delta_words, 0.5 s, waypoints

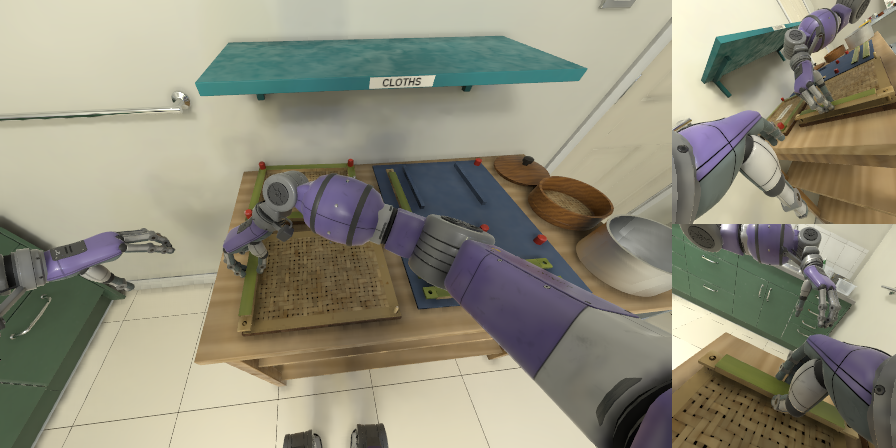R -197 462 253, -2 98 -20, -100 -4 -9, 21, tips 15 28 124, 24 64 126, 6 64 125, -10 43 55. L -404 427 239, 24 94 25, -65 34 -68, 92, tips 15 7 125, 21 -100 126, 4 -100 125, -12 -101 122. Base. Head -5 50. Camera 515, 0 77 64, 100 0 0

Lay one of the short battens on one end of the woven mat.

R left 1 down 13 close 15t502516496i499490497m500494497r500499501 L right 0 open 1t500500500i500500500m500499500r500500500 E500500
